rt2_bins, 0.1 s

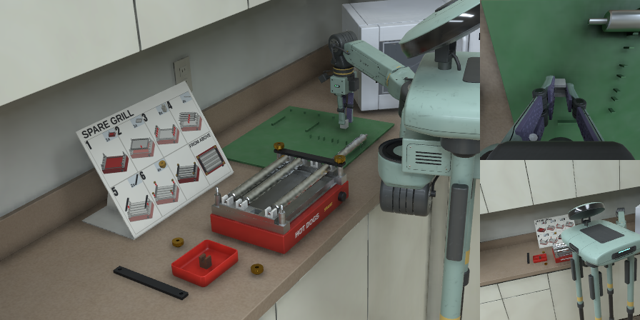R 509 -589 49, 0 0 -100, 25 97 0, 17. Base. Camera 32 1466 894, 35 -84 -42, -93 -35 -7

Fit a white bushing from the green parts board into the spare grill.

0 128 128 130 128 128 128 254 128 128 128
